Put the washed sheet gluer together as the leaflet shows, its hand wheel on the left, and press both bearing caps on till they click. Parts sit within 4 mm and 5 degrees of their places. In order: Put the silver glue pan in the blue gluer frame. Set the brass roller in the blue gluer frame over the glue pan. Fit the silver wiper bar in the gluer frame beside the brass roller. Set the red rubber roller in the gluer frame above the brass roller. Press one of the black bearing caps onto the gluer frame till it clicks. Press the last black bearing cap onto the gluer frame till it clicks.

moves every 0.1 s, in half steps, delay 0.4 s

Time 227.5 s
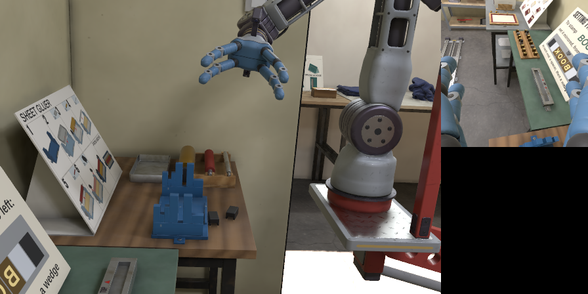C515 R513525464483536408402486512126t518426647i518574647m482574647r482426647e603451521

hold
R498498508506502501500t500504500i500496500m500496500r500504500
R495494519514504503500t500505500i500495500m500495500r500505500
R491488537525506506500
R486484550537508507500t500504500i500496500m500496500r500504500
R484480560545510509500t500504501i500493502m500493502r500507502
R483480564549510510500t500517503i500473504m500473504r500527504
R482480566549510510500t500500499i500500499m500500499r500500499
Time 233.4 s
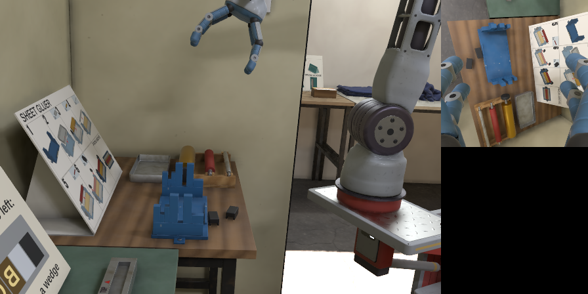C515 R503516500459588475409460507117t518434647i518566647m482566647r482434647e623452524

R482500524500508500500 B494491521
R484500525500508500500 B495491520
R484502523500508500500 B496491519
R484502523500508500500 B495493517
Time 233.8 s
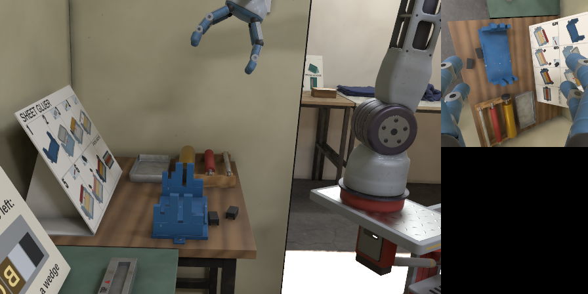C515 R503516500459588475409459507117t518434647i518566647m482566647r482434647e623452525

R487498522500506502500 B495493517
R487500520500506500500 B496493516
R488500518500506500500 B496494514
R488498516502506500500 B496495513
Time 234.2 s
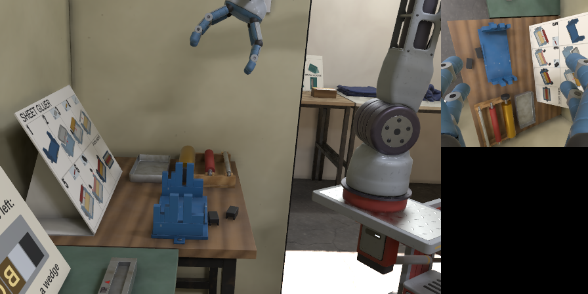C515 R503516500459588475409460507117t518434647i518566647m482566647r482434647e622452525

R488500516 B497495512
R491500512500504500500 B497495511
R491502510 B497496509
R494500509500504500500 B497497508
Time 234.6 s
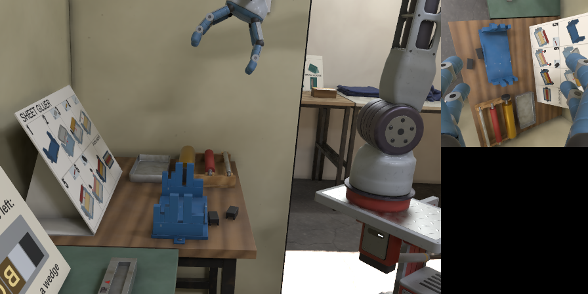C515 R504516500459588474409459507117t518434647i518566647m482566647r482434647e623451525

R492500508 B498498506
R496498507 B499498505
R497502505500502500500 B499499503
R500500502
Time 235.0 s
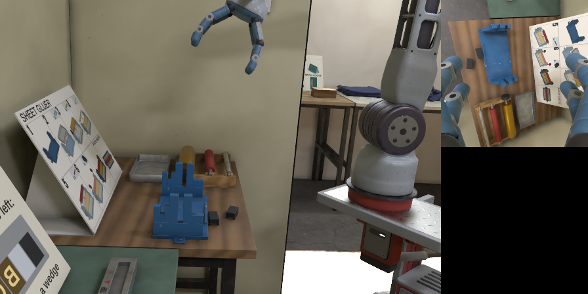C515 R504516500459588474409459506117t518434647i518566647m482566647r482434647e623451526

B500499501
hold
hold
hold
